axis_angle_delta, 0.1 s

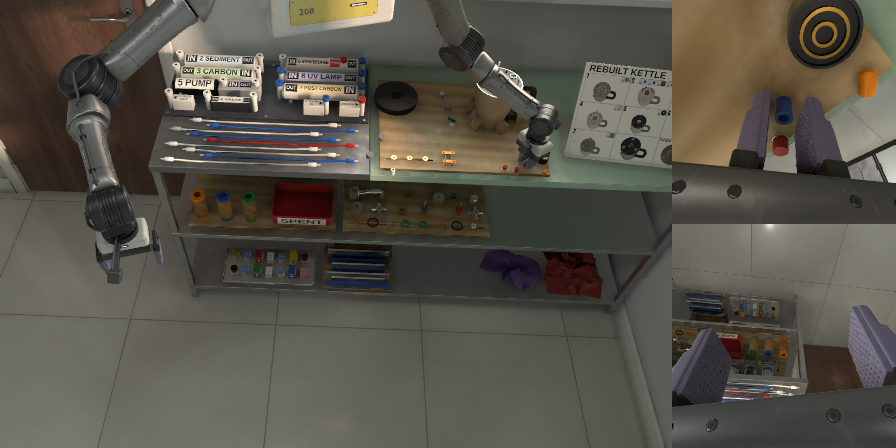R 490 -539 365, 0 0 -100, 0 -100 0, 94. L 178 620 36, 0 0 -100, 97 26 0, 23. Base. Camera 1278 -337 1456, -57 17 -80, 26 97 2

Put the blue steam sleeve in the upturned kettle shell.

right position: 0.0 0.0 0.0
left position: 0.0 0.0 -0.3
base: 0.0 0.0 0.0
